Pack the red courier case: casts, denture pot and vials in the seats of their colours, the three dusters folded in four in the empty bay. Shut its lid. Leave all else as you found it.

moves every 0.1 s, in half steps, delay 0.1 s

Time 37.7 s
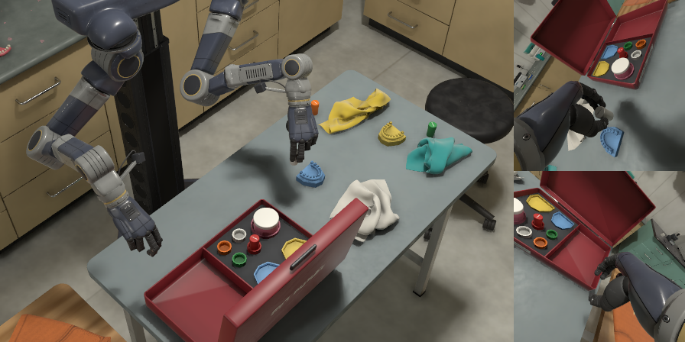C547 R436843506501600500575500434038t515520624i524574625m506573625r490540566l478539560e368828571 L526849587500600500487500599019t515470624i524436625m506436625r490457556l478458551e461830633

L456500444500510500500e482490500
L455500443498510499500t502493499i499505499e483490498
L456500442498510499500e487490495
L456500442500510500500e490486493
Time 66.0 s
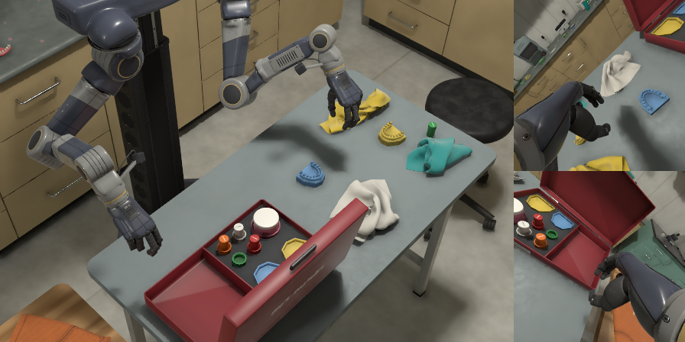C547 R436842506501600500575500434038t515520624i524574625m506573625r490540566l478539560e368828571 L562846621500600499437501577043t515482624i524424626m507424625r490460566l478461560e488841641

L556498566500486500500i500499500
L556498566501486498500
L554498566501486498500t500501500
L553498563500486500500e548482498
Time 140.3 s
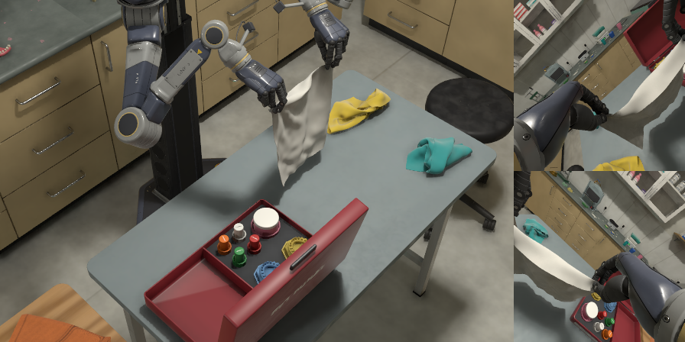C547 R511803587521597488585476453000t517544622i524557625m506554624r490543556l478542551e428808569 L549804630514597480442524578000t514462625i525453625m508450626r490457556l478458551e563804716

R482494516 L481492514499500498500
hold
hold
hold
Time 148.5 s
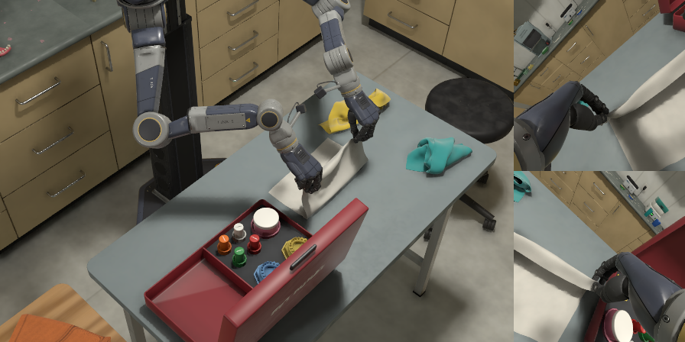C547 R534858567500600500581500441000t517544622i524557625m506554624r490543556l478542551e435817577 L573858613500600500429500571000t515462625i526453625m508450626r490457556l478458551e556815710

R464524535 L459524536500498500500e477524528
R464526532 L461526534
R465528530e469520522 L464530532
R467532529e472518522 L468532528501498502500
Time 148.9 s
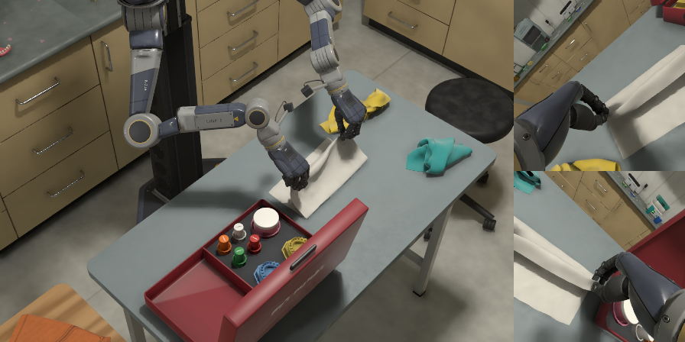C547 R526863574500600500581500441000t517544622i524557625m506554624r490543556l478542551e428823582 L564864620500600500429500570000t515462625i526453625m508450626r490457556l478458551e550820717

R470536526 L471534525
R473538524501502502500 L474538522
R474536522 L476538521
R479530518500502500500 L479532518500498500500
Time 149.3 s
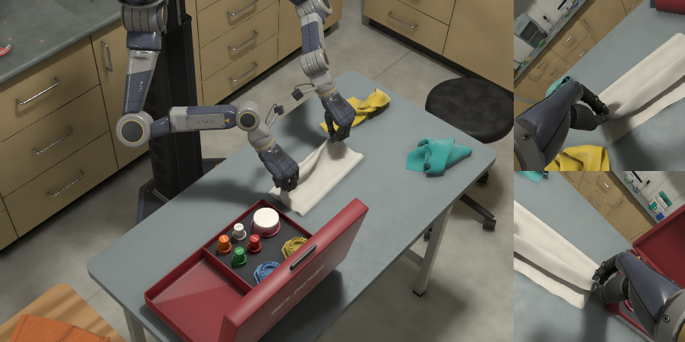C547 R520872579500600500580500440000t517544622i524557625m506554624r490543556l478542551e421828589 L559872626500600500428499569000t515462625i526453625m508450626r490457556l478458551e544825723

R483524515 L482524513
R489514509 L489514509
hold
hold
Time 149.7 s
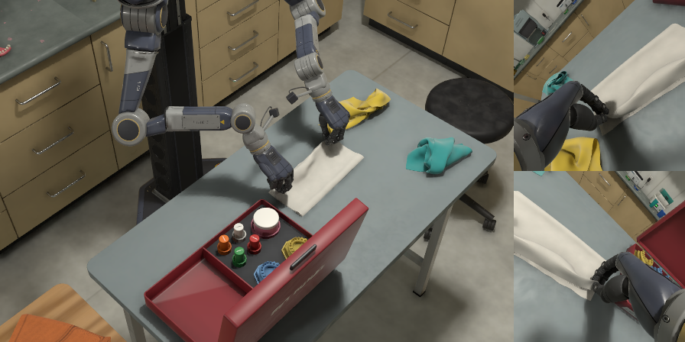C547 R517876582500600500580500440000t517544622i524557625m506554624r490543556l478542551e417830593 L556876628500600500427500569000t515462625i526453625m508450626r490457556l478458551e539828725

hold
R498508501 L498508501e504498499
R498516501 L497516503
R500520503 L498520504
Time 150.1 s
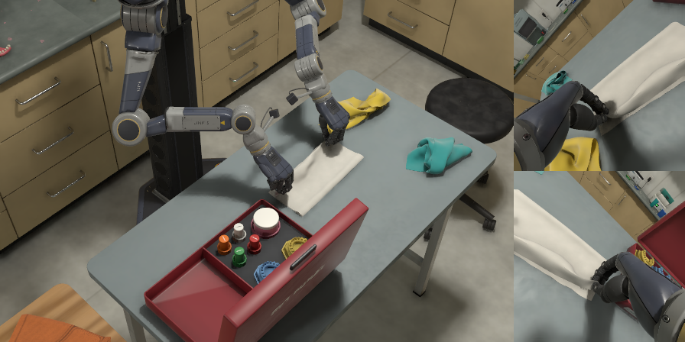C547 R518877582500600500580500440000t517544622i524557625m506554624r490543556l478542551e417831594 L556878628500600500427500569000t515462625i526453625m508450626r490457556l478458551e539828725

R500520503 L498520504
hold
R498506501i498492497 L497506503
hold
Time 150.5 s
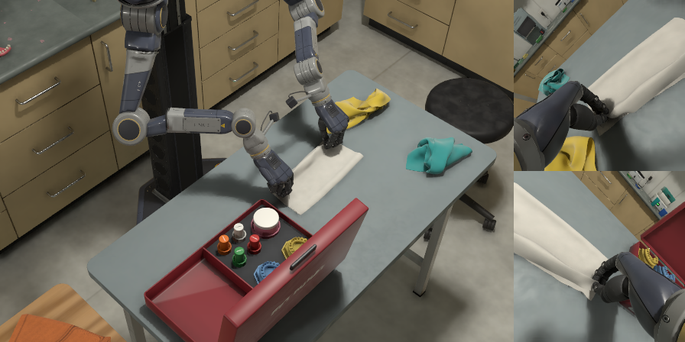C547 R518880582500600500580500440000t517544622i524557625m506554624r490543556l478542551e417831595 L556881628500600500427500569000t515462625i526453625m508450626r490457556l478458551e538828726

R498500501
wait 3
Rt499505497i499497498m500498498r500499502l501499501 Lt502485494i497503499m498504496r500501502l500501501
Rt498490501i500507500m500509500r500499504l500499503 Lt501502498i499488501m498490499r500501503l501501503
Rt498480503i500513501m500516501r500497507l500498504 Lt500514500i499479501m499482500r500502508l501502507
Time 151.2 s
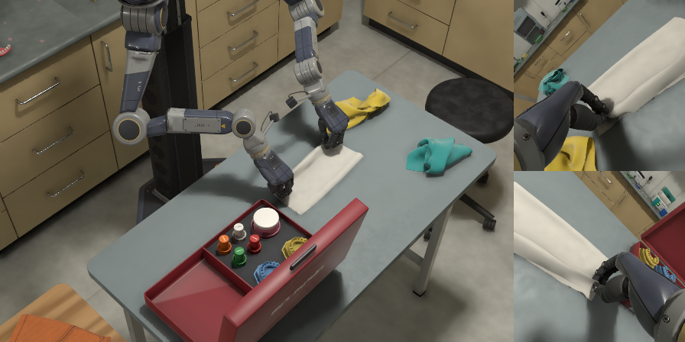C547 R518881582500600500580500440000t517544621i524557624m506555624r490542557l478541552e417831595 L555881628499600500427499569000t515462625i525451625m508448626r490457557l478459551e538829726

Rt498478503i500514501m500516502r500498507 Lt500518500i499480500m499481500r500502507l500501505
Rt499487502i500508501l501499505 Lt500514501i499485500
Rl501499504 Lt500505500i499494500r500500502l500500502
Rt500499500r500500502 Lm500499500r500500502
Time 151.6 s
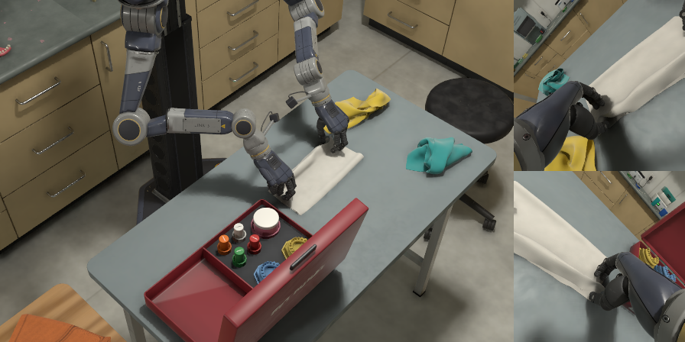C547 R518881582500600500580500440034t515523625i524571626m506571625r490540565l479539557e417831595 L555881628499600500427499569034t515478625i524429626m506429625r490460565l478460557e538829726

hold
Rl500500501 Ll501500501
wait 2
R498486501e502494490 L500486500
R498470501e502490485 L501472502
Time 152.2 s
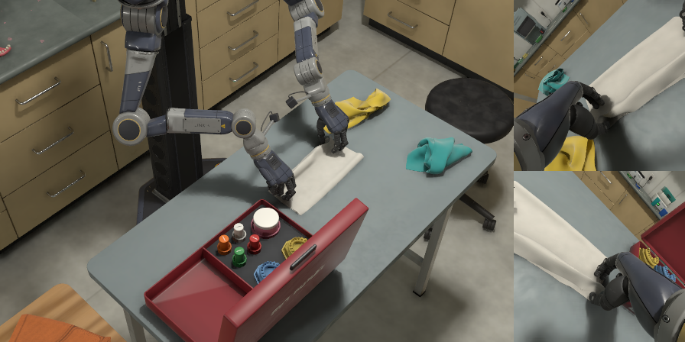C547 R518881582500600500580500440034t515523624i524571626m506572625r490540566l479539560e417831595 L555881628499600500427499569034t515478625i523428626m506428625r490460566l479461559e538829726

R497460500 L500460503
R496456498500498500500 L501456507
R493454495500486500500 L512452516
R488456489500474500500 L522450528500502500500e521478524
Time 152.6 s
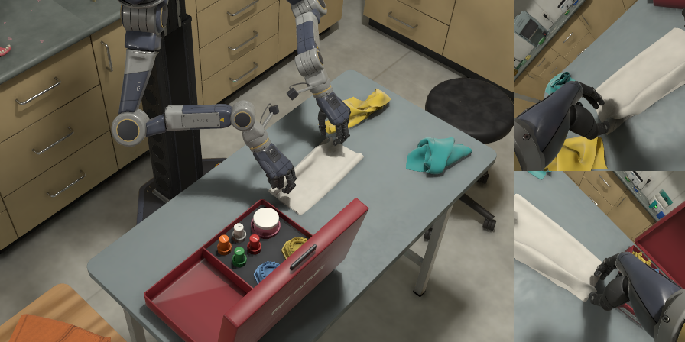C547 R517872582500600500581500441034t515523624i524571626m506572625r490540566l479539560e417829592 L556872629500600500427500569034t515478625i523428626m506428625r490460566l479461559e540827726

R482456486500470500500 L533448540500504500500
R480456486500468500500 L539446548500504500500
R482462486500468500500 L542446551500504500500
R485472489500470500500e480458465 L542450551
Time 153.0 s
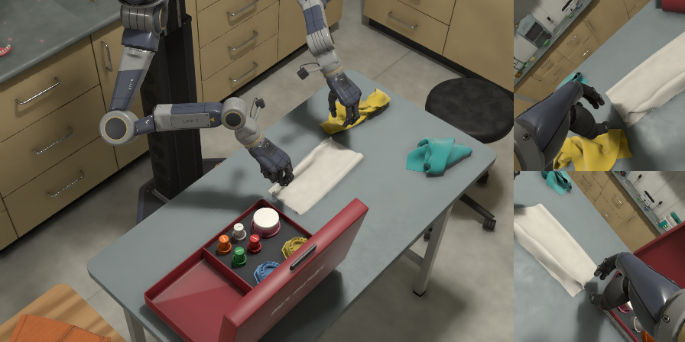C547 R514862578500600500592500462034t515523624i524571626m506572625r490540566l479539560e412822584 L564860638500600500429500571034t515478625i523428626m506428625r490460566l479461559e544822734

R492484494502482499500e487472477 L535460543500504500500
L526470533
R498498501500500500500 L515484517
R498498501 L502494506
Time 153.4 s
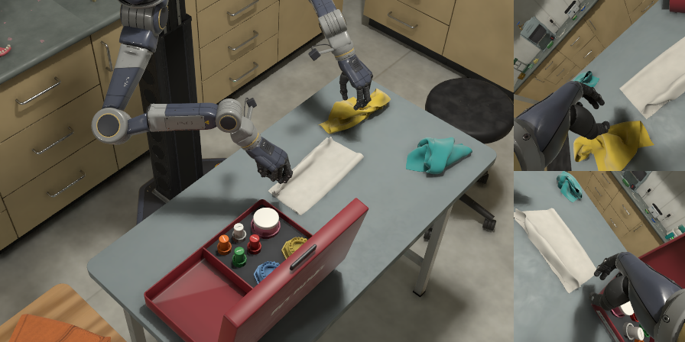C547 R513860577500600500596500472034t515523624i524571626m506572625r490540566l479539560e409817579 L571852647500600500431500572034t515478625i523428626m506428625r490460566l479461559e545816743

hold
hold
R504508507500514500500m500499500 L480516483i500501500
R512518514500528500500i500499500 L461534465500498500500m500501500e501520465
R517526520500532500500 L445548450
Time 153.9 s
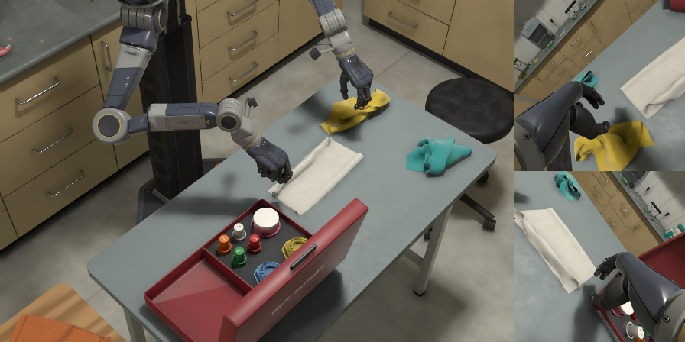C547 R513860577500600500595500468034t515523624i524571626m506571625r490540566l479539560e410818580 L570854645500600500431500572034t515478625i523429626m506428625r490460566l479461559e545817742

R517532520500532500500t500501500 L440558444500496500500t500499500
R516534521500532500500 L442560447
R512536516498530501500 L453556459502498499500
R506536510497518500500 L473546478e486516478
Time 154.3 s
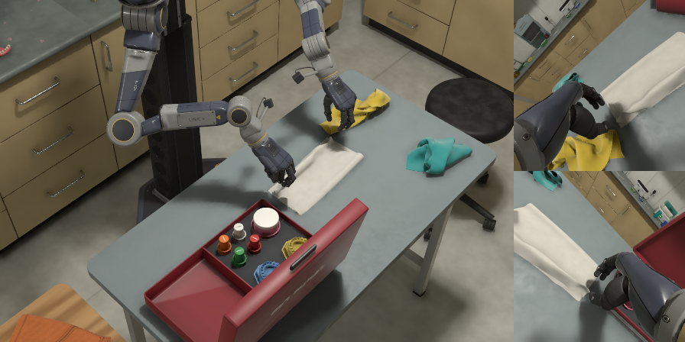C547 R517867581500600501584500446033t515523624i524570626m506571625r490540566l479539560e417827588 L558866634499600500429499570033t515477625i523429626m506429625r490460566l479461559e542824731

R501534504 L490540495e489508496
R498534501 L498536501e490506504
R498534501 L498534501e491506502
R498530501 L498528501e494504502
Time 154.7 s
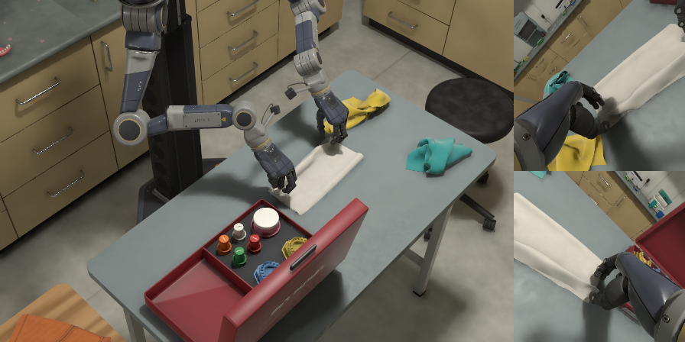C547 R518875582500600500580500439032t515524624i524570626m506571625r490540566l479539560e418830593 L555876631500600501429499570032t515477625i523429626m506429625r490460566l479461559e539827728

R498522501 L500520503e496504501
R498512501 L500510503e496502501
R498502501 L498502501
hold
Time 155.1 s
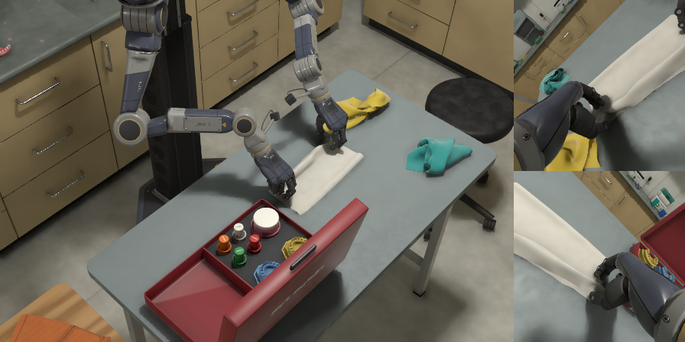C547 R518880583500600500580500440032t515524624i524570626m506571625r490540566l479539560e418831594 L555880631500600501429499570032t515477625i523429626m506429625r490460566l479461559e538828728

hold
Rt500505500i500494500m500495500 Lt500495500i500506500m500505500
hold
Ri500494500m500495500 Lt500495500i500507500m500505500
Rt500504500i500494500m500495500 Lt500495500i500506500m500505500
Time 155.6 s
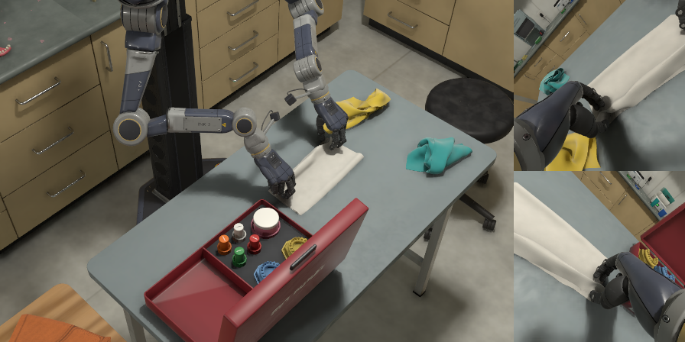C547 R518880582500600500580500440025t515527624i524566626m506567625r490540566l479539560e418831594 L555880631500600501429499570025t515473625i523434626m506433625r490460566l479461559e538828728

Rt500504500i500494500m500495500 Lt500495500i500506500m500505500
Rt500504500i500493500m500495500 Lt500495500i500507500m500505500
Rt500504500i500493500m500495500 Lt500495500i500507500m500505500
Rt500504500i500493500m500495500 Lt500495500i500507499m500505500
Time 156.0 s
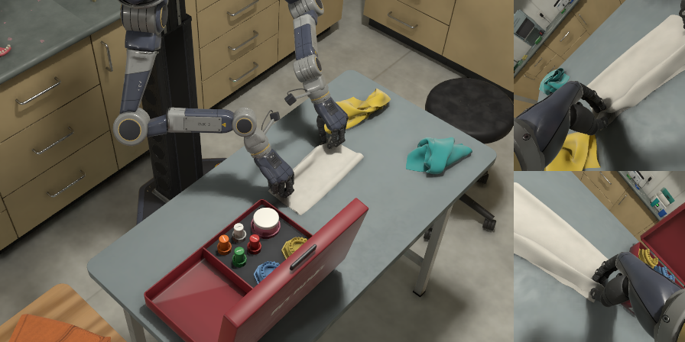C547 R518880582500600500580500440013t515532624i524559626m506561625r490540566l479539560e418831594 L555880631500600501429499570012t515467625i523441626m506439625r490460566l479461559e538828728

Rt500504500i500494499m500495500 Lt500495500i500507499m500505500
Rt500505500i500493499m500495500 Lt500495500i500506499m500505500
Rt500505500i500494499m500494500 Lt500495500i500505499m500505500
Rt500505500m500494500 Lt500493500m500506500
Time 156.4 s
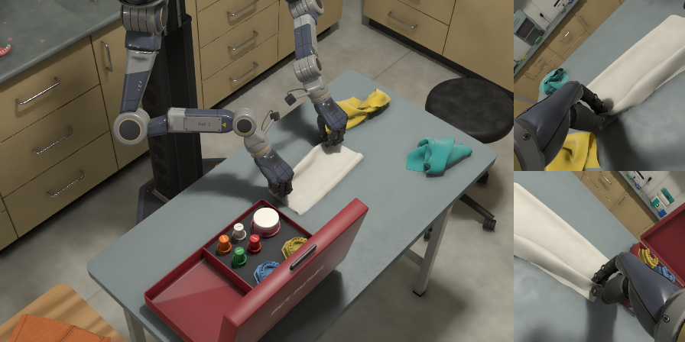C547 R518880582500600500580500440002t515536625i524551626m506555626r490540566l479539560e418831594 L555880631500600501429499570000t515462625i524449626m506445626r490460566l479461559e538828728

Rt500507499m500494499 Lt500492499m500506499
Rt500508498i498496499m500496498 Lt500494499i499502500m500502499
Rt501517494i497493497m499492495r500501498l500500498 Lt501486495i498506498m499507496r500500498l500500499
Rt502525490i496489495m499488493r500500497l501500497 Lt502478491i496511496m498510494r500500497l500500497
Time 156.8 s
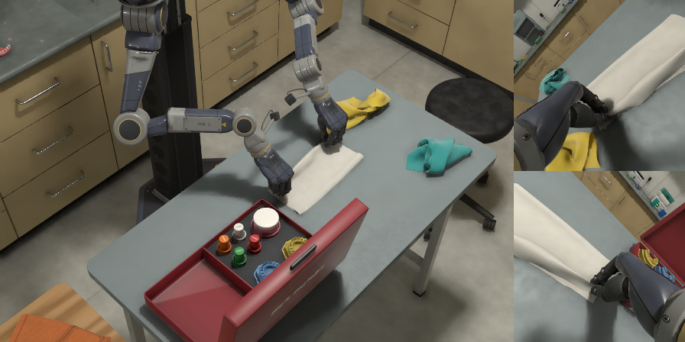C547 R518880582500600500580500440000t515535626i524548625m507552627r490540566l479539560e418831594 L555880631500600501429499570000t515461626i525449626m507448627r490460566l479461559e538828728

Rt502527489i496488494m499487493r500500497 Lt503473488i496512495m498513493r500500497
Ri495488495r500500497l501501497 Lt503473489r500500497l501499498
Rr500500497 Lr500500497l501499498
R502494499r500500497l500500498 L502494499r500500497l501499498
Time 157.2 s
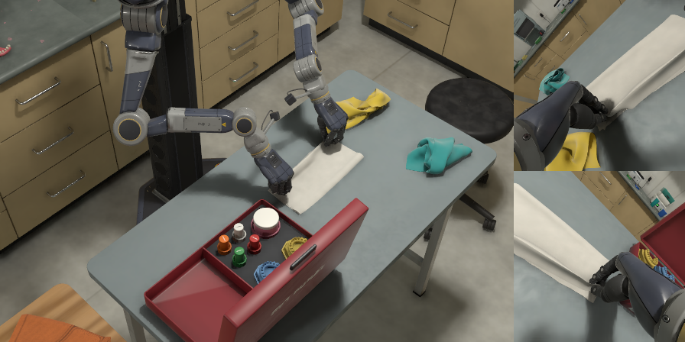C547 R518880583500600500580500440000t516536625i526549625m509552626r490540563l479539556e418831594 L555880631500600501429499570000t513460625i524451625m503450625r490460563l479460556e538828728

R508478493r500500497l500500498 L509478492r500500497l500500498
R514462485l500500498 L518462487r500499497l500500498
R520452480r500501497l500501498 L524452482l500500498
R524450479l500501498e529476461 L528450478r500499497l500499498e536480474
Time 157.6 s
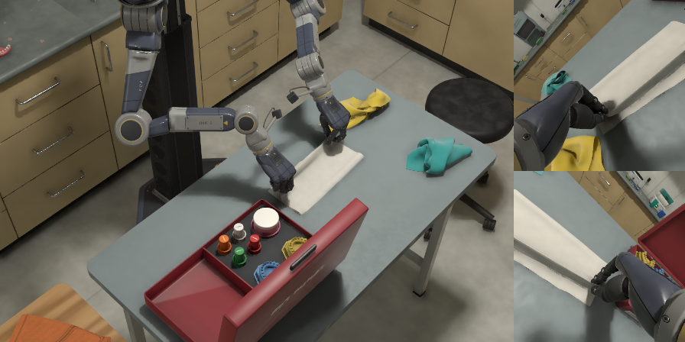C547 R520876581500600500580500439000t515536625i524549625m509551626r490540559l479540553e420830592 L557876629500600501429499570000t513460625i524452625m502450625r490459559l479460553e540827726

R530456474 L533456471e540476467
R536462465r500501499l500501499 L539462466r500499498l500499499e539474463
R541466462 L546464462e537472460
R544466462r499501499 L548466461r500499499e535470458
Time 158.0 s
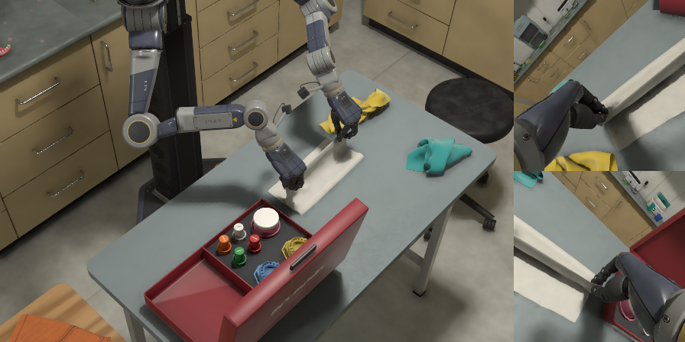C547 R527866575500600500580500439000t515536625i524549625m509551626r490541557l478541552e427824583 L564866622500600501429499570000t513460625i524452625m502450625r490458557l478459551e548822719

R542468463r499501499 L545468460497498500500e531470459
R539472466 L541472464e526470463
R532478472r500501499 L533478471
R521484482 L524484479
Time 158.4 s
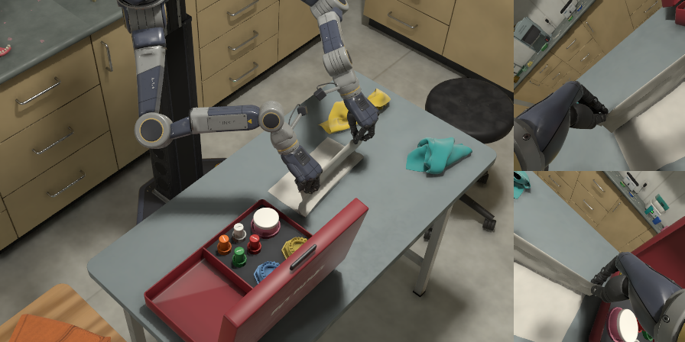C547 R537860566500600500580500439000t515536625i524549625m509551626r490542556l478542551e437818577 L575860613499600500428499570000t513460625i524452625m502450625r490457556l478458551e555815711

R509490489 L511490491
hold
hold
hold
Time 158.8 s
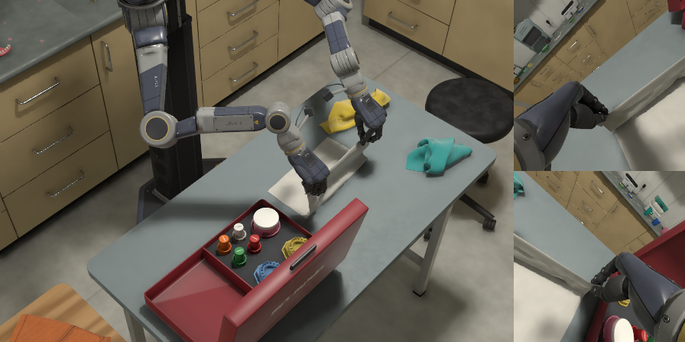C547 R540858563500600500580500440000t515536625i524549625m509551626r490543556l478542551e440815576 L578858610500600500428500570000t513460625i524452625m502450625r490457556l478458551e557813708

hold
hold
hold
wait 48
R506498495 L508498493
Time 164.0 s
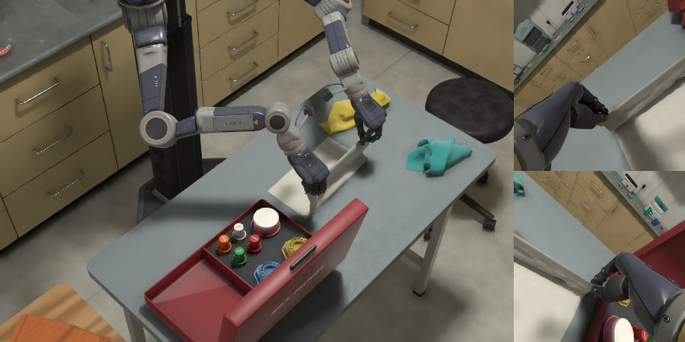C547 R540858563500600500580500439000t515536625i524549625m509551626r490543556l478542551e440815576 L578858610500600500428500570000t513460625i524452625m502450625r490457556l478458551e557813708

R515496487 L517496485
R523494480 L524496482
R527496476 L527496479
R524496479 L523496480
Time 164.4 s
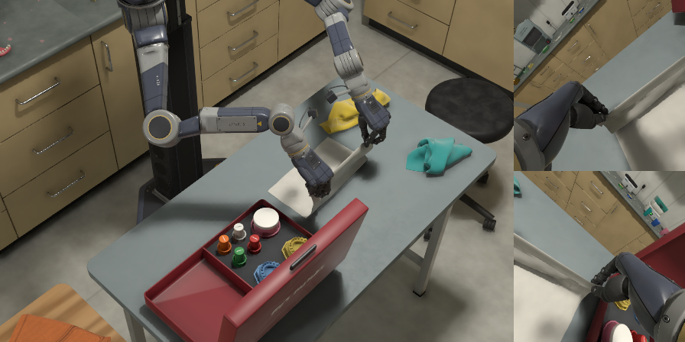C547 R543857561500600500580500440000t515536625i524549625m509551626r490543556l478542551e443814575 L581857608500600500428500569000t513460625i524452625m502450625r490457556l478458551e558812705

R518494484 L518494484
R506496492 L509494492
hold
hold
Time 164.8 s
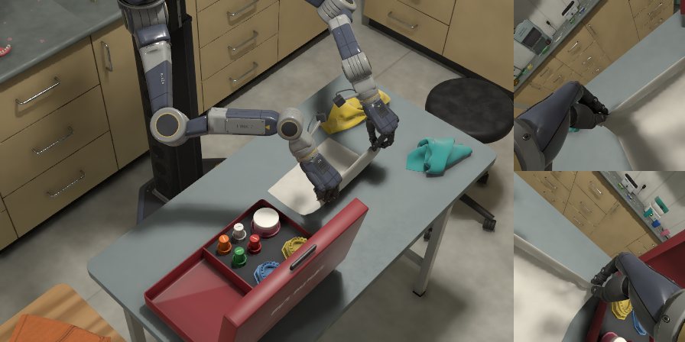C547 R547857557500600500580500440000t515536625i524549625m509551626r490543556l478542551e447811574 L586857604499600500428500570000t513460625i524452625m502450625r490457556l478458551e559810701

R498498501
hold
hold
hold
L500500503
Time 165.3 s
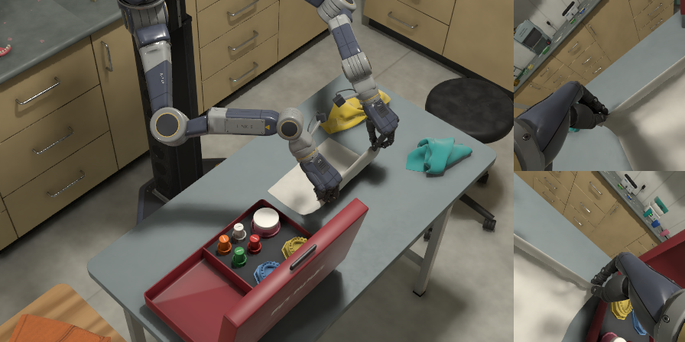C547 R547857557500600500580500439000t515536625i524549625m509551626r490543556l478542551e447811574 L586857604500600500428500570000t513460625i524452625m502450625r490457556l478458551e559810701

hold
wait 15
R482504516 L482504516
R465512530e470516505 L465512530e494514527
R453518541e460524509 L455518540
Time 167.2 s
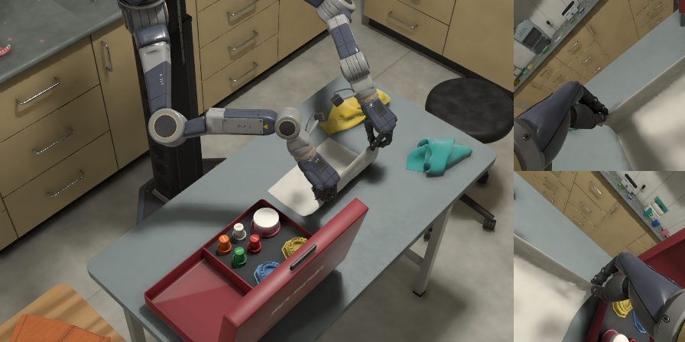C547 R545858559500600500580500439000t515536625i524549625m509551626r490543556l478542551e446812575 L583858606500600500428500570000t513460625i524452625m502450625r490457556l478458551e558811703

R449522545e456530517 L452522542
R452532542 L453532541
R455542537 L458542537
R458550534 L461548534
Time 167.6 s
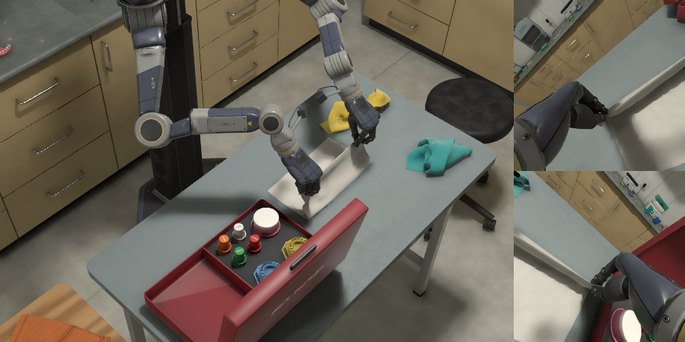C547 R535864568500600499580499439000t515536625i524549625m509551626r490543556l478542551e436819579 L573864615500600500428500569000t513460625i524452625m502450625r490457556l478458551e554817712

R462550533 L462548533
R465544530 L467544532
R468536528e473518524 L471538528
R473532524 L473532524
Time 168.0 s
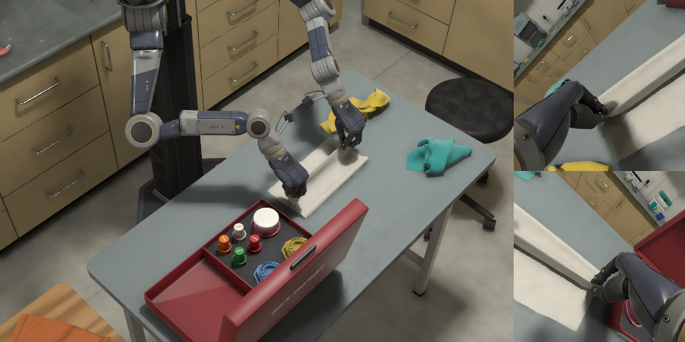C547 R527874575500600500580500439000t515536625i524549625m508551626r490543556l478542551e427827587 L566874621500600500428500570000t513460625i524452625m502450625r490457556l478458551e546824719

R476528518 L476528521e483510517
R479520516 L480520517
R483512515 L485512516
R488506511 L486508512
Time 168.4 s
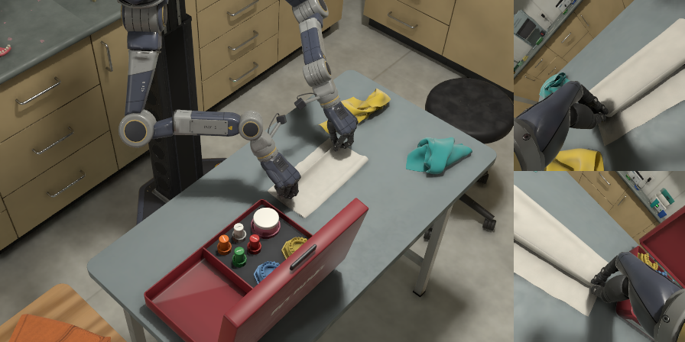C547 R522880579500600500580499439000t515536625i523549625m508551626r490543556l478542551e422830591 L561880625500600500428500570000t513460625i524452625m502450625r490457556l478458551e541827723

R489504509 L489504509
hold
hold
hold
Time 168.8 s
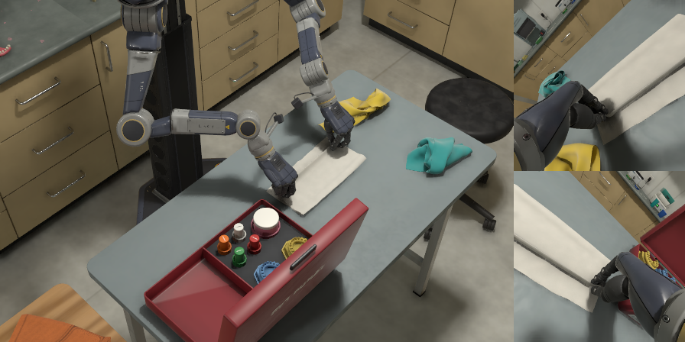C547 R521880580500600499580500439000t515536625i523549625m508551626r490543556l478542551e420831593 L559881627500600500428500570000t513460625i524452625m502450625r490457556l478458551e539828725

hold
R503480492 L509480492500502500500
R513458481 L518456481
R520442474 L524440473502502499500
R524430473e530470455 L527430471e546468468
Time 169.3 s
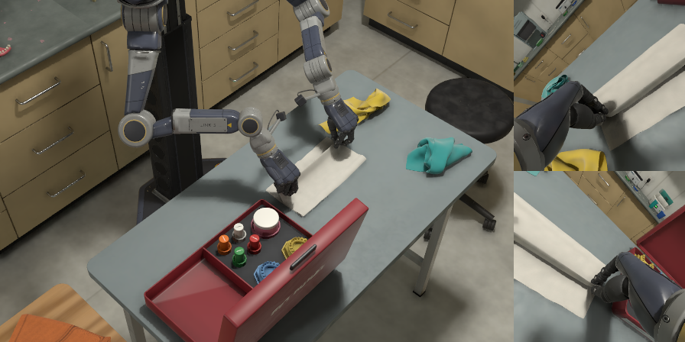C547 R523875577500600500580500440000t515536625i523549625m508551626r490543556l478542551e422829591 L562875624500600500429500570000t513460625i524452625m502450625r490457556l478458551e542827723

R524422476500500497500e531466454 L527424473499502498500e544464472
R524418479499500496500e530466458 L526420478496502498500e538466477
R524416479497500497500 L523416480495500497500e536464477
R524414479497500497500 L523412480496500495500
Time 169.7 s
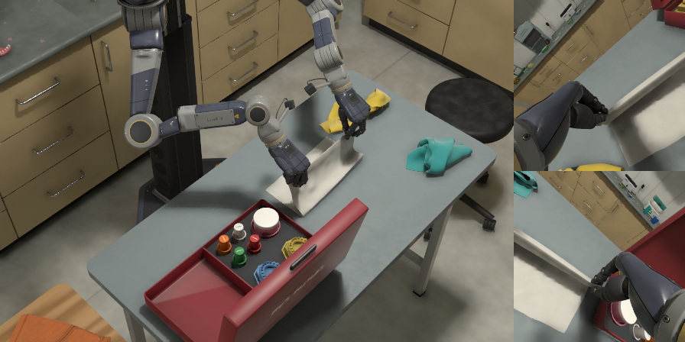C547 R529858572502600499580498439000t515536625i523549625m508551626r490543556l478542551e428823582 L568858618501600499430502571000t513460625i524452625m502450625r490457556l478458551e551820716

R523414480496500495500 L523414480497500497500
R521416479496500495500 L523416480497500497500
R518418481496500495500e529460469 L521418484496500495500
R517420485496500495500e525458470 L518420487495500494500e528460481
